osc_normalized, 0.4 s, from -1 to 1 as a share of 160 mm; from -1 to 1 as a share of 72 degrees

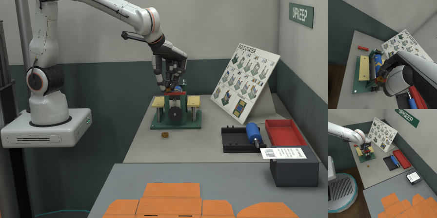R 546 -30 169, -1 0 -100, 52 85 0, 18, tips 22 47 176, 34 86 178, 9 87 177, -14 58 82, -31 58 75. Base. Camera 669 -1569 532, -9 96 -28, 100 8 -5

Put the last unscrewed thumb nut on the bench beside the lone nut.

[-0.051, -0.091, 0.118, 0.000, 0.000, -0.021, 0.96, 0.000, 0.000, 0.000, 0.000, 0.000, 0.000, 0.000, 0.000, 0.000, 0.002, 0.010, -0.001, -0.003, 0.006, -0.004, 0.000, 0.000, 0.000]
